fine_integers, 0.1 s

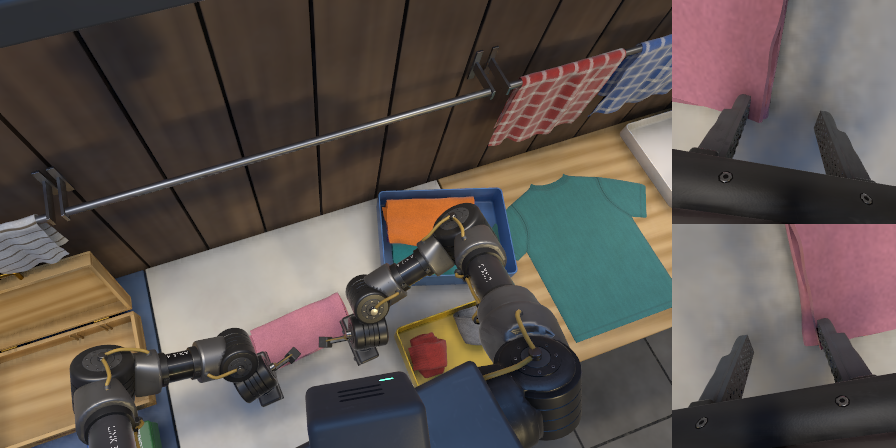R 314 -134 29, 11 8 -99, 99 -3 10, 60. L 322 80 27, 10 -9 -99, -99 3 -10, 60. Camera 111 13 1284, 37 -18 -91, -42 -91 0
31384,-13428,2923,22335,21776,2076,6043,32245,8019,2729,-21742,22482,-2097,6012

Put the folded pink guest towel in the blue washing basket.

31764,-13407,3720,22312,21768,1952,6343,32455,7800,3626,-21683,22431,-2049,6009
